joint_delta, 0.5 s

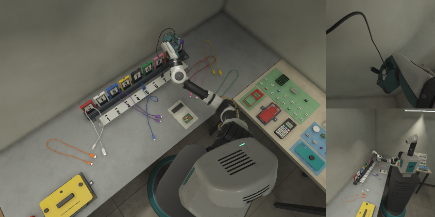R joints 5 40 99 -70 -46 11, 487 -526 381, 17 -95 26, 92 25 30, 0, tips 16 38 106, 19 52 108, 7 45 64, -10 43 56, -22 42 51. Torso joints 423. Base. Camera 129 95 1143, 21 -31 -93, -82 -58 1

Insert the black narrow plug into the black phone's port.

R499504495501501506500t503513492i503488491m500500500r500499500l500500500 B482441608
